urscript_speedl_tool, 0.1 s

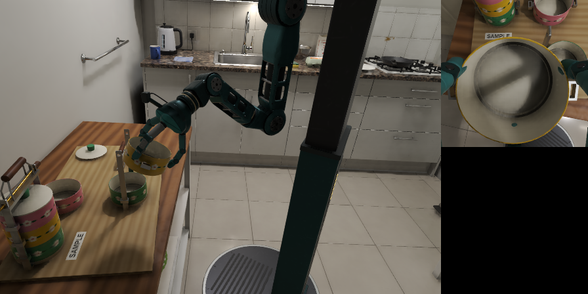R -170 400 700, -56 81 -17, 27 37 89, 115, tips 0 -70 154, 56 32 153, -55 32 153. Base. Camera 652, 2 48 88, 100 -5 0

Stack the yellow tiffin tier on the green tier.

speedl(in_tool([0.177, 0.097, -0.078, -0.47, -0.44, -0.01]), a=5)
rq_move(81)
set_thumb([0.000, 0.000, 0.000])
set_index([0.000, -0.010, 0.000])
set_middle([0.000, 0.000, 0.000])
set_base([0.000, 0.000, 0.00])
